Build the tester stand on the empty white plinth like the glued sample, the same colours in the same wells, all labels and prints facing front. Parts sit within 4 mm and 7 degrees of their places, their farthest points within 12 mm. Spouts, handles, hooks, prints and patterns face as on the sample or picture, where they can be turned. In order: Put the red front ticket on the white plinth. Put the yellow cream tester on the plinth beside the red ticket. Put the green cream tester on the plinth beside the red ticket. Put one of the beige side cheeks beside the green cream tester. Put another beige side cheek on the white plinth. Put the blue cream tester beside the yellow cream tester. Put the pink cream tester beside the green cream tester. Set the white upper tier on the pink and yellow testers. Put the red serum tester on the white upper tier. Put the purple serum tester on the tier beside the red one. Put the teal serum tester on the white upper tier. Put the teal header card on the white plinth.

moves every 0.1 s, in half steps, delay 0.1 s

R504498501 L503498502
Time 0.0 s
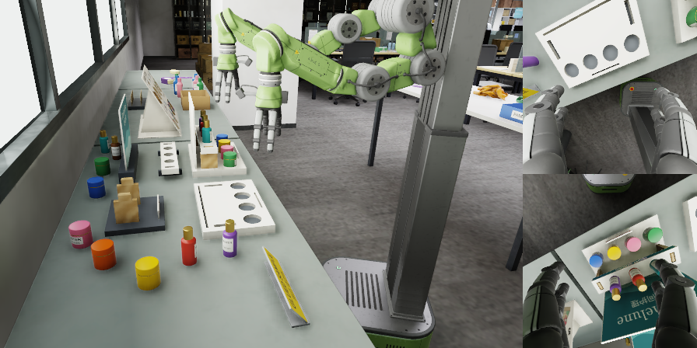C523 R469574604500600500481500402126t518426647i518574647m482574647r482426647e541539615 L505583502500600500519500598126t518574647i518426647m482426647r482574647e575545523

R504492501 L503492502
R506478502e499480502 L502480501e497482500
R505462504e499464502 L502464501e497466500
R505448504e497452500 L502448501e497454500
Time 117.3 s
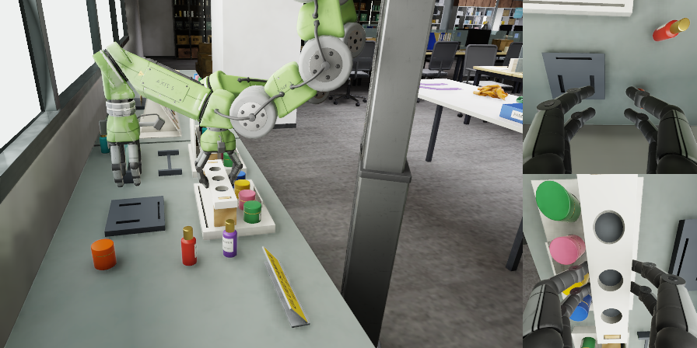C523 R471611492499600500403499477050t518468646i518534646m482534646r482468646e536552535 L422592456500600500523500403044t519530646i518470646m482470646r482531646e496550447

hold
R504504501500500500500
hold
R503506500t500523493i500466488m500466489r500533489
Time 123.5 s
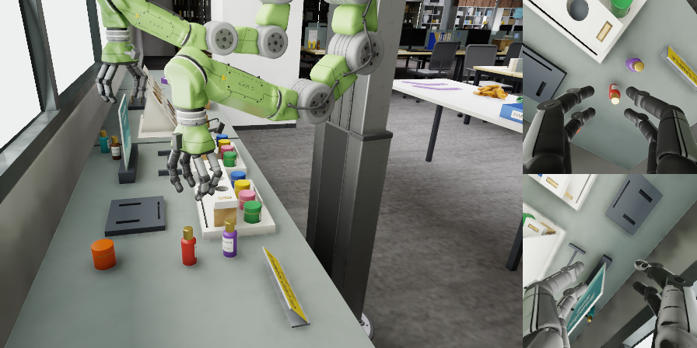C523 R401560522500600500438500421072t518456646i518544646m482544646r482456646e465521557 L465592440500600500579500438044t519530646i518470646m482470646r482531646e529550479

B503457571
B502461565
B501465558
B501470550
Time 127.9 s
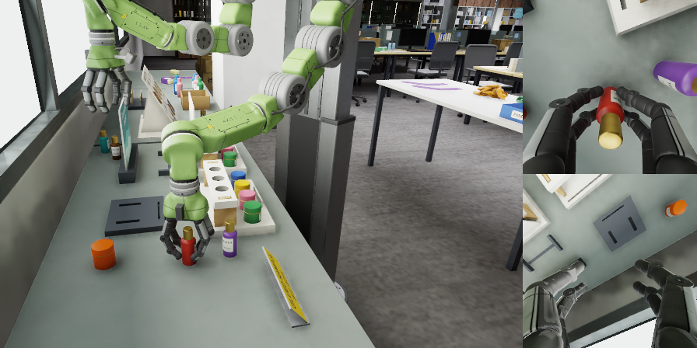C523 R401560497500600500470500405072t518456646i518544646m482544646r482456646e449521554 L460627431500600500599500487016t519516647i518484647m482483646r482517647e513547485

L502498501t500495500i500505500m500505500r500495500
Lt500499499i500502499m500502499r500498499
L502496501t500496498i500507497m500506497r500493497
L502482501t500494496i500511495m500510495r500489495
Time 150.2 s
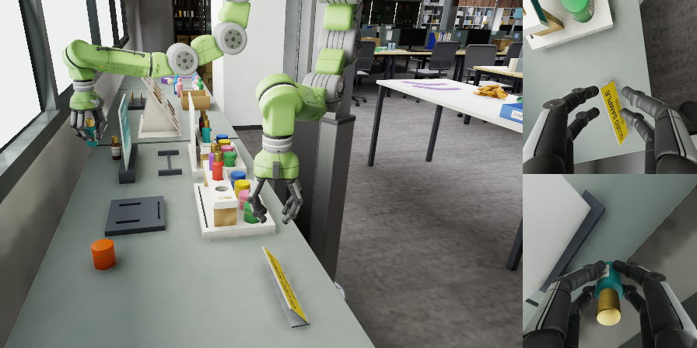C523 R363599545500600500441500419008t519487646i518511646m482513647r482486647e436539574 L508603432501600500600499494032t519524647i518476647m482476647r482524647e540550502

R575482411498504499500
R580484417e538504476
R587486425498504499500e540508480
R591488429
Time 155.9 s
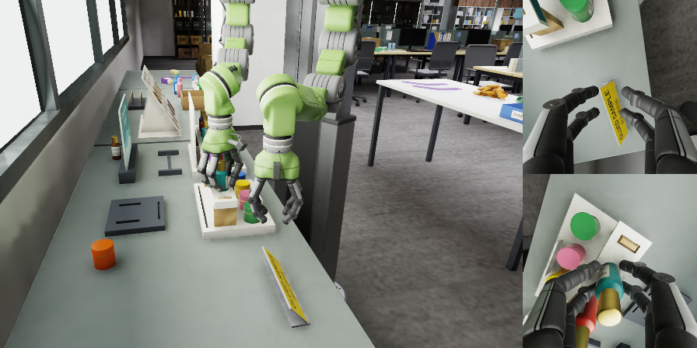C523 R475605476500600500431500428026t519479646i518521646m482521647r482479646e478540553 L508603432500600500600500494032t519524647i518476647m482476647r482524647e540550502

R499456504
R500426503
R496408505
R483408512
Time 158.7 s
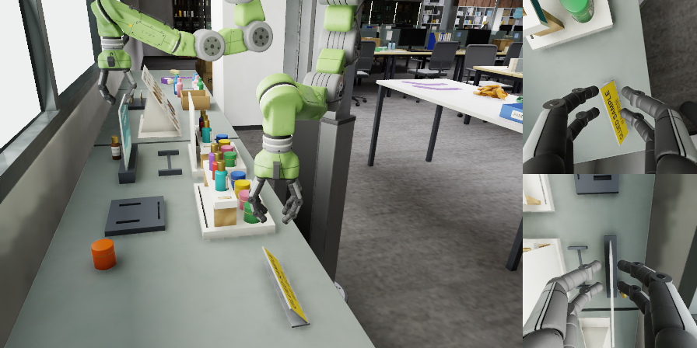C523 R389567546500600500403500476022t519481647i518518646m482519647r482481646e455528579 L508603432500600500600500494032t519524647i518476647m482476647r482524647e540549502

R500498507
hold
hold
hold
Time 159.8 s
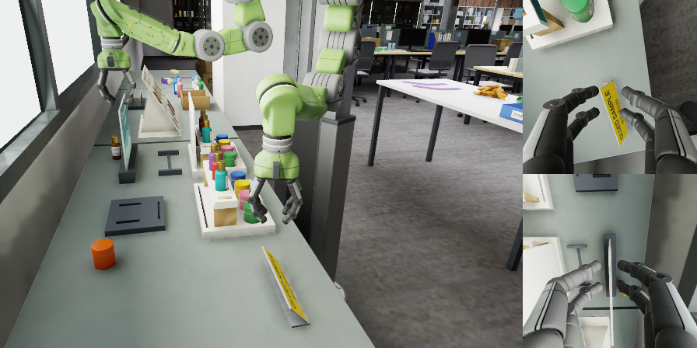C523 R389568547500600500403500476022t519481647i518518646m482519647r482481646e455528579 L508603432500600500600500494032t519524647i518476647m482476647r482524647e540549502

R503542502
R502564504
R500572503
R502572501
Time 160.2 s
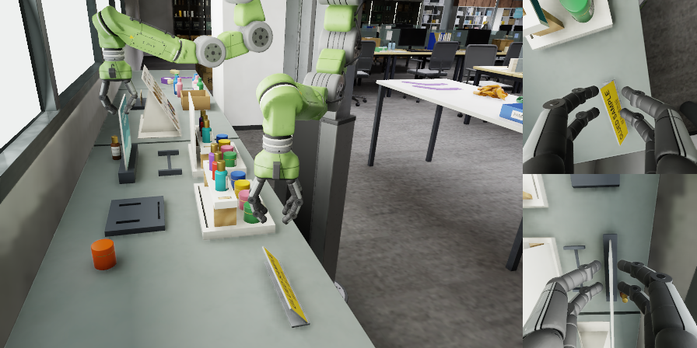C523 R389580547500600500403500476022t519481647i518519646m482519647r482481646e456536579 L508603432500600500600500494032t519524647i518476647m482476647r482524647e540549502

R502560501t500504500i500498500m500497500r500502500
R502542501t500506500i500495500m500495500r500505500
R502526501t500506500
R502512501t500506500i500495500m500495500r500505500
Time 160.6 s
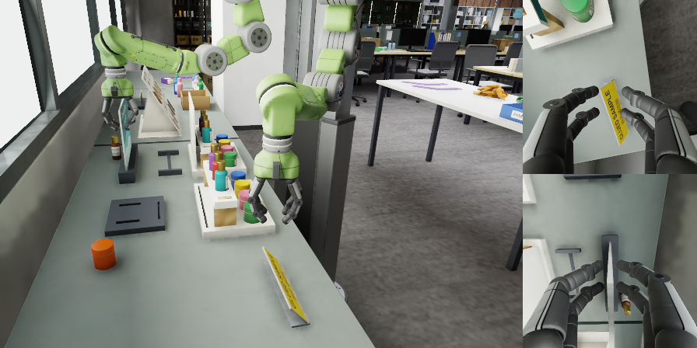C523 R389589547500600500403500476015t519485647i518516647m482516647r482484647e457540580 L508603432501600500600499494032t519524647i518476647m482476647r482524647e540549502

Rt500506500i500495500m500495500r500505500
Rt500506500i500495500m500495500r500505500
Rt500506500i500495500m500495500r500505500
Rt500501500i500495500m500495500r500505500
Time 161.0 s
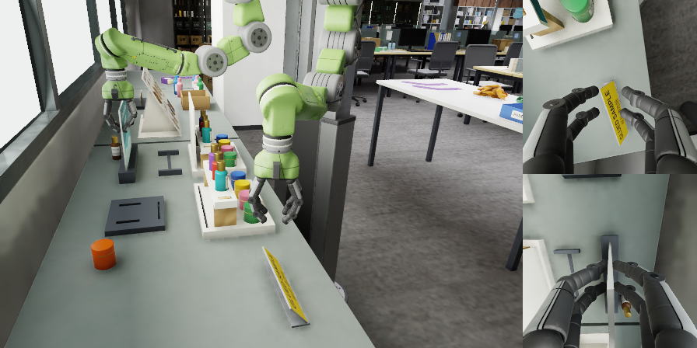C523 R389590547500600500403500476003t519492647i518511647m482511647r482489647e457541580 L508603432500600500600500494032t519524647i518476647m482476647r482524647e540549502

Ri500500499m500500499r500505500
Rt500504499i500497499m500497499r500501500
R502492501t500511495i500489495m500489495r500509495
R502484501t500515493i500480491m500480491r500517491
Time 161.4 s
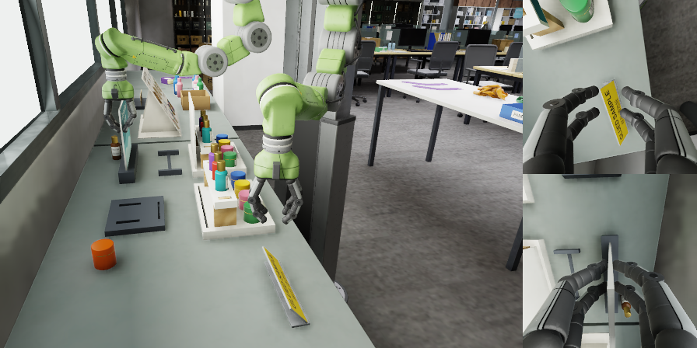C523 R389590547500600500403500476001t519493647i518510647m482510647r482493647e457541580 L508603432501600500600499494032t519524647i518476647m482476647r482524647e540549502

R502470501t500518491i500475487m500475487r500522488
R502458501
R502450501r500520489
R502450501
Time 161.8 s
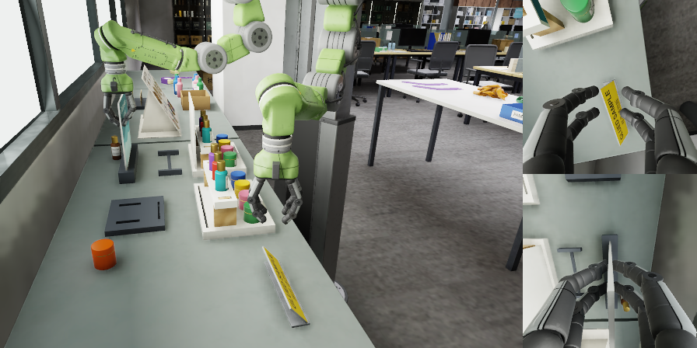C523 R389583547500600500403500476000t519494647i518509647m482509647r482494646e457537580 L508603432501600500600499494032t519524647i518476647m482476647r482524647e540549502

R502458501m500477488
R502468501
R502480501
R502486501
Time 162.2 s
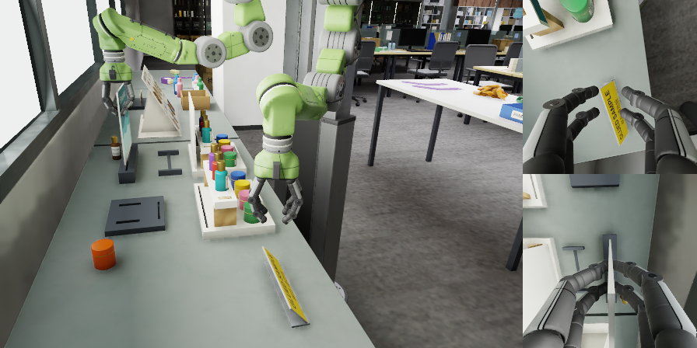C523 R389576547500600499403500476000t519494647i518509647m482509647r482493646e456534580 L508603432501600500600499494032t519524647i518476647m482476647r482524647e540549502

R502492501
hold
hold
R513494490502500501500
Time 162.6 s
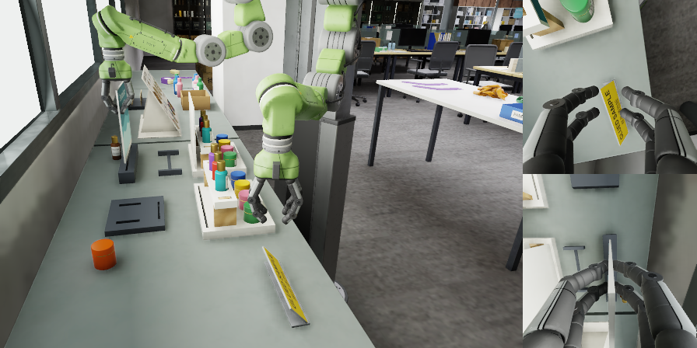C523 R389575547500600499403500476000t519494647i518509647m482509647r482493646e456533579 L508603432501600500600499494032t519524647i518476647m482476647r482524647e540549502

R526490472504500501500
R545486447
R561484429504500501500
R571486419
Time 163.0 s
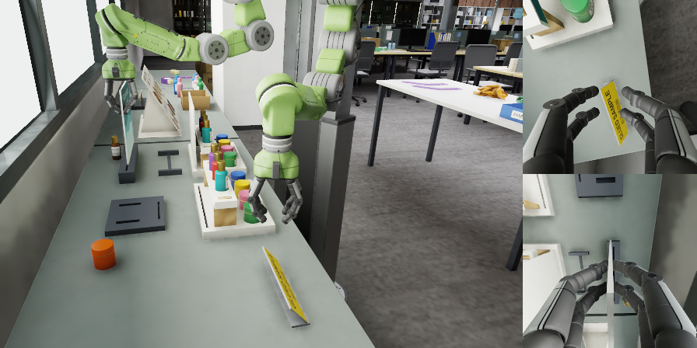C523 R395573539500600501403500476000t519494647i518509647m482509647r482493646e458531578 L508603432501600500600499494032t519524647i518476647m482476647r482524647e540549502

R572486414504500501500
R573488413
R571490413
R571496413503500500500
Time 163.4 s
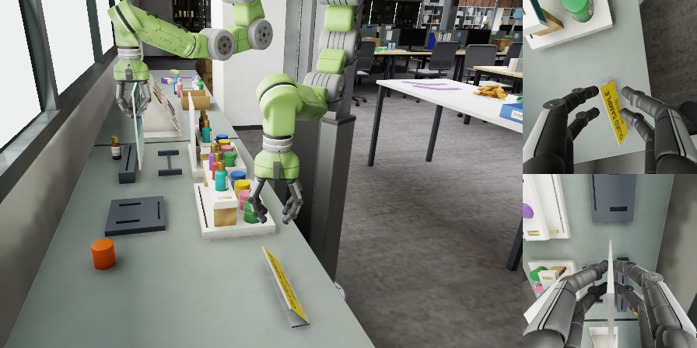C523 R410571521499600504403500476000t519494647i518509647m482509647r482493646e462527574 L508603432501600500600499494032t519524647i518476647m482476647r482524647e540549502

R569502412
R567506411502500501500
R568512413502500501500
R571514416503500500500
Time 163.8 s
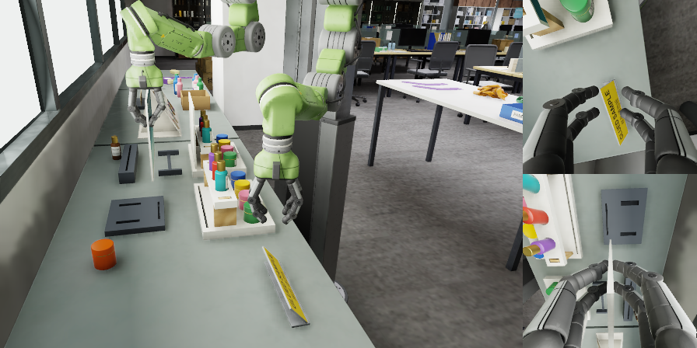C523 R426573499498600506403499476000t519494647i518509647m482509647r482493646e464524563 L508603432501600500600499494032t519524647i518476647m482476647r482524647e540549502

R574516418503500500500
R577516421502500501500
R581516426502500501500
R585514431502500501500
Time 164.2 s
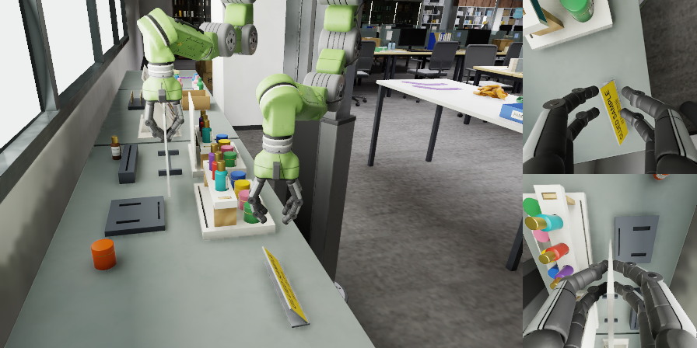C523 R440576484498600507403500476000t519494647i518509647m482509647r482493646e466522554 L508603432501600500600499494032t519524647i518476647m482476647r482524647e540549502

R588514433503500500500
R584514438
R577512445502500501500
R557508461502500501500
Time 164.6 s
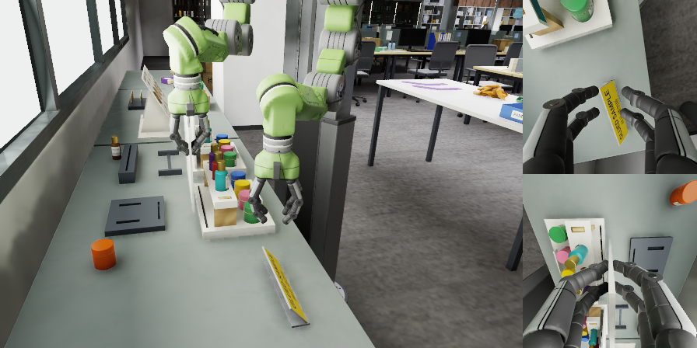C523 R458580470497600510403500476000t519494647i518509647m482509647r482493646e471519542 L508603432501600500600499494032t519524647i518476647m482476647r482524647e540549502

R538504473503500500500
R520504487
R511504496
R504504501
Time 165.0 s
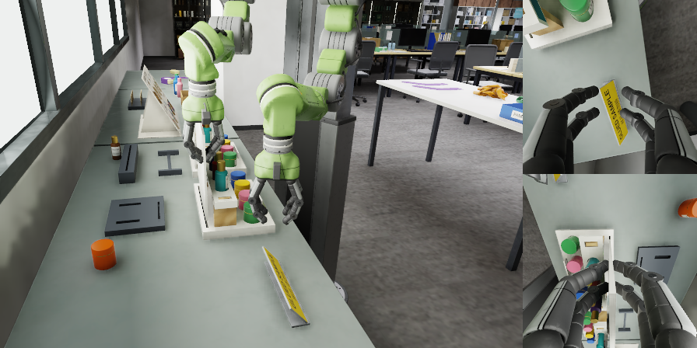C523 R466582464497599511403500476000t519494647i518509647m482509647r482493646e475517535 L508603432500600500600500494032t519524647i518476647m482476647r482524647e540549502

R500502503
Re500532500 Le498508499
Re500532500
hold
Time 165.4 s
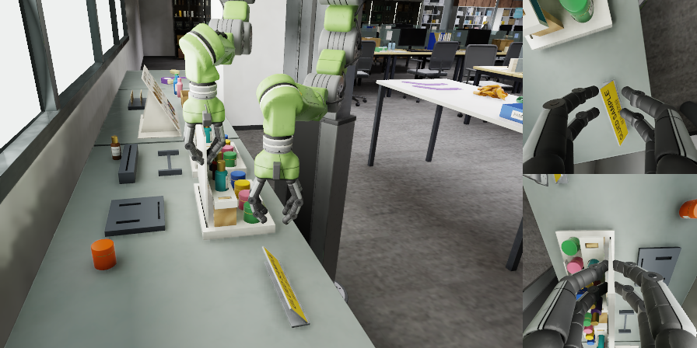C523 R466582464498599510403500476000t519494647i518509647m482509647r482493646e475519535 L508603432500600500600500494032t519524647i518476647m482476647r482524647e540550502

hold
R498502509497500500500
R499506512496498499500
R499506512
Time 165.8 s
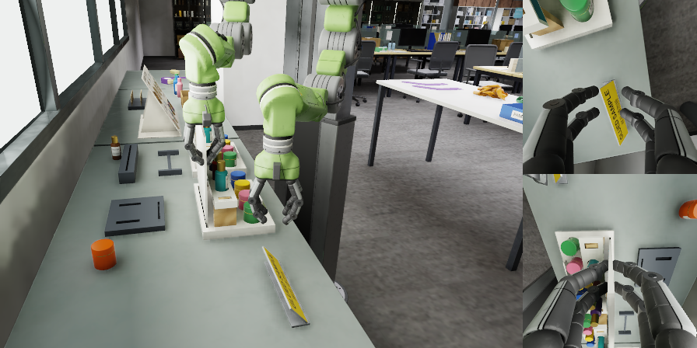C523 R466583465498600509403500475000t519494647i518509647m482509647r482493646e475523537 L508603432500600500600500494032t519524647i518476647m482476647r482524647e540550502

R498500506500500500500
hold
hold
hold
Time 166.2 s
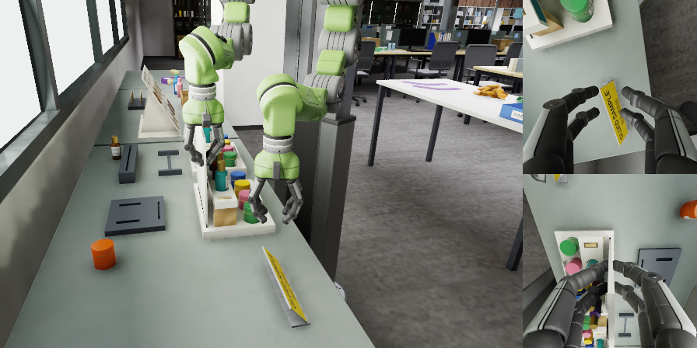C523 R466584465498600508403500475000t519494647i518509647m482509647r482493646e474523537 L508603432500600500600500494032t519524647i518476647m482476647r482524647e540550502

R502498504
hold
hold
R499496504
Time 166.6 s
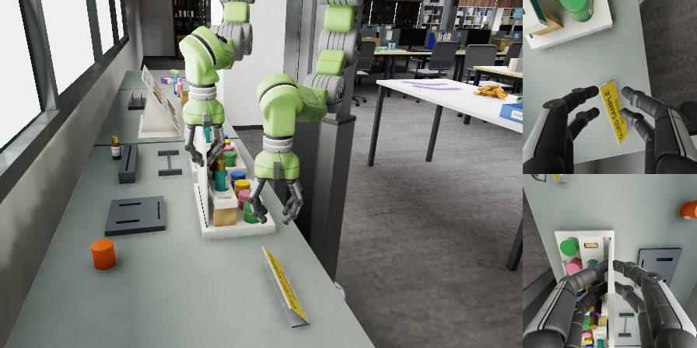C523 R466584465498600508403500475000t519494647i518509647m482509647r482493646e474523538 L508603432500600500600500494032t519524647i518476647m482476647r482524647e540550502

R498498506
hold
hold
R500496503
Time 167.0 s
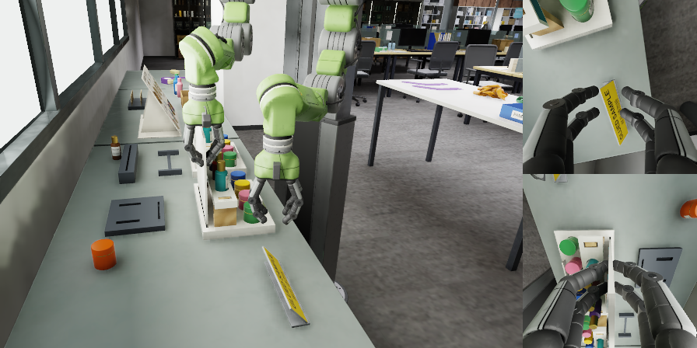C523 R466584466498600508403500475000t519494647i518509647m482509647r482493646e474523538 L508603432500600500600500494032t519524647i518476647m482476647r482524647e540550502

hold
hold
R503498500
hold
R502500501
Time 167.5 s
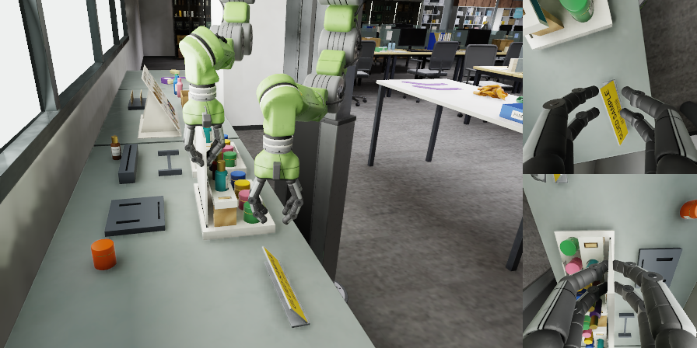C523 R466584465498600508403500475000t519494647i518509647m482509647r482493646e474523538 L508603432500600500600500494032t519524647i518476647m482476647r482524647e540550502

R500502503t500516492m500477487r500521488
R500502503
R500502503
R499502504
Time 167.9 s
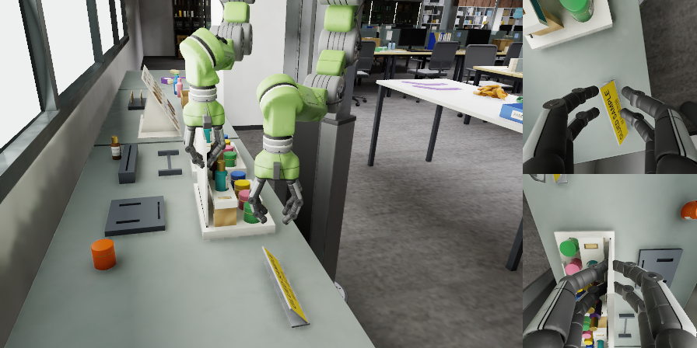C523 R466585465498600508403500475000t519494647i518509647m482509647r482493646e475523537 L508603432500600500600500494032t519524647i518476647m482476647r482524647e540550502

R499502504
Re500508500
R500498503
hold
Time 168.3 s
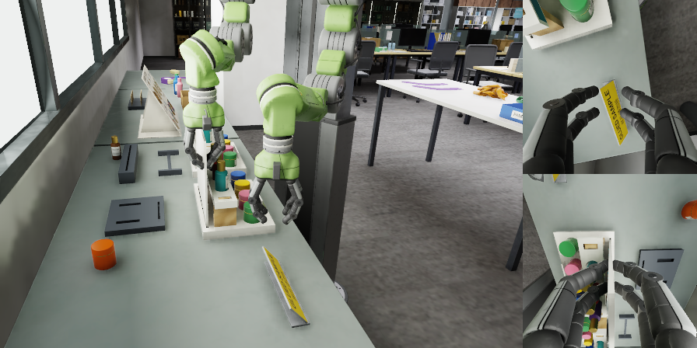C523 R466585465498600508403500475000t519494647i518509647m482509647r482493646e474524537 L508603432500600500600500494032t519524647i518476647m482476647r482524647e540550502

hold
hold
R502498497
R503502492
R502504494
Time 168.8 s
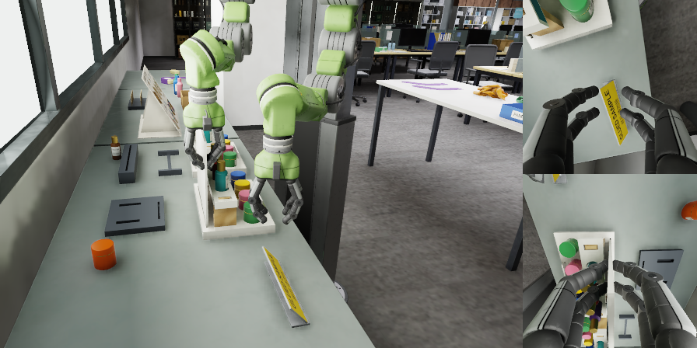C523 R466585464498600508403500475000t519494647i518509647m482509647r482493646e475524537 L508603432500600500600500494032t519524647i518476647m482476647r482524647e540550502

R500508500
R500508503
R500508503
R500508503
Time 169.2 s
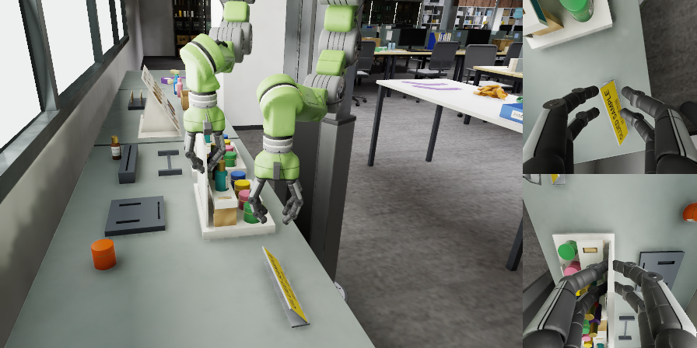C523 R466587463498600508403500475000t519494647i518509647m482509646r482493646e475524535 L508603432500600500600500494032t519524647i518476647m482476647r482524647e540550502

R500506503
hold
hold
hold
hold
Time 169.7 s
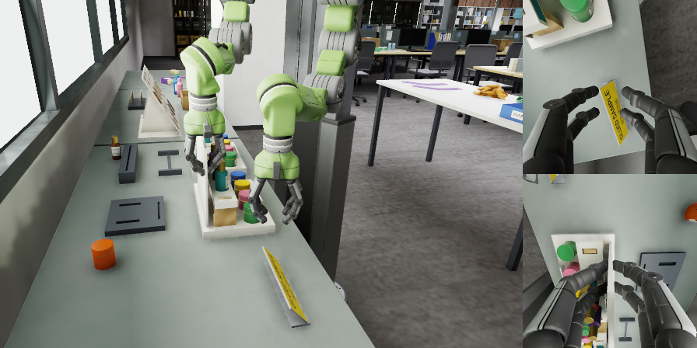C523 R466589463498600508403500475000t519494647i518509647m482508646r482493646e475525535 L508603432500600500600500494032t519524647i518476647m482476647r482524647e540550502

R498500509497500500500
R496500515496500499500
R497502518494500498500
R496500515494500498500
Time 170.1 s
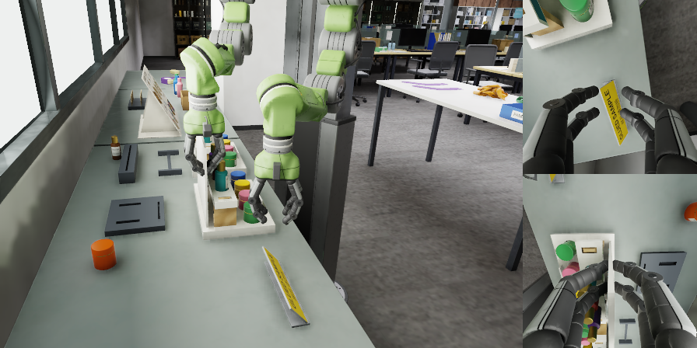C523 R466589465498600506403500475000t519494647i518509647m482509646r482493646e475526538 L508603432500600500600500494032t519524647i518476647m482476647r482524647e540550502

R499500512
hold
hold
hold
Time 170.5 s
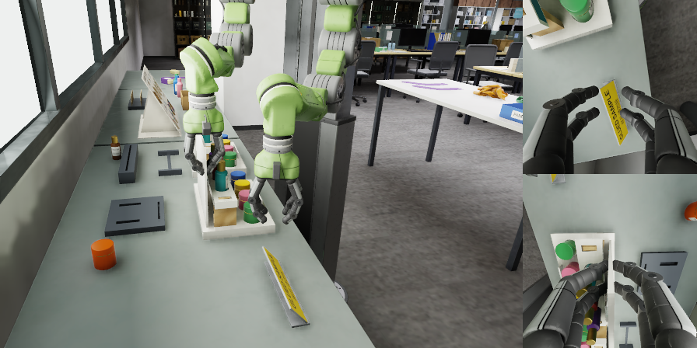C523 R466590466499600503403500475000t519494647i518509647m482509646r482493646e474528541 L508603432500600500600500494032t519524647i518476647m482476647r482524647e540550502

hold
R500498503t500512494i500482491m500482491r500516491
Rt500504498i500494497m500494497r500506497
Rt500499500i500501500m500501500r500499500
Rt500499500i500501500m500501500r500499500
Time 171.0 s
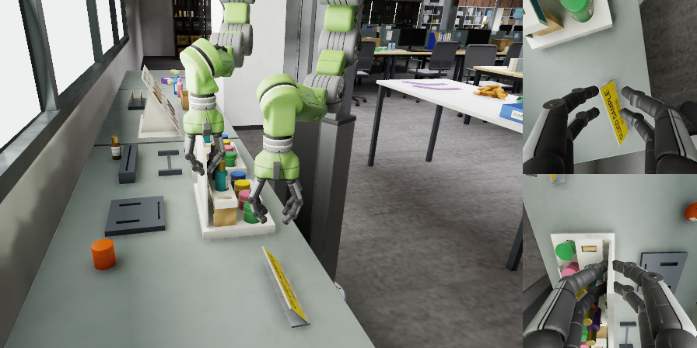C523 R466590466499600504403500475002t519493647i518510647m482510647r482492646e474528541 L508603432500600500600500494032t519524647i518476647m482476647r482524647e540550502

R500498503500500500500t500498500i500501500m500501500r500499500
Rt500498500i500502500m500502500r500498500
Rt500494500i500504500m500504500r500496500
Rt500496500
Ri500501500m500501500
Ri500499500
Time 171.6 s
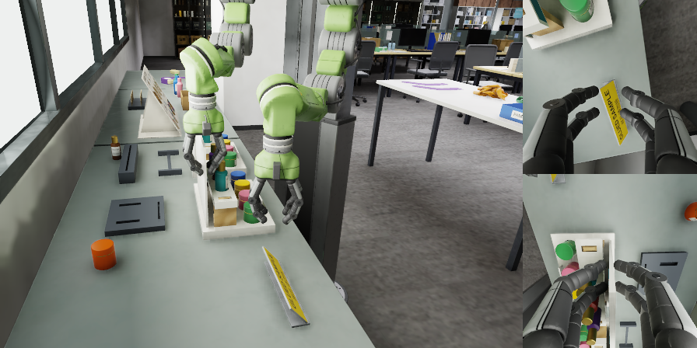C523 R466590466499600504403500475012t519487647i518514647m482514647r482488647e474528541 L508603432500600500600500494032t519524647i518476647m482476647r482524647e540550502

hold
hold
hold
hold
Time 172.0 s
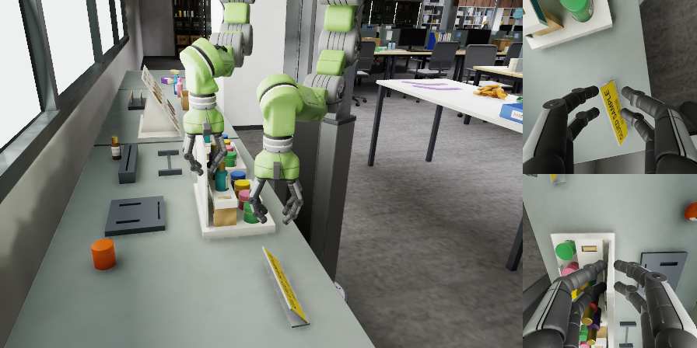C523 R466590466499600504403500475011t519487647i518513647m482513647r482487647e474528541 L508603432500600500600500494032t519524647i518476647m482476647r482524647e540550502

R499500502
hold
hold
hold
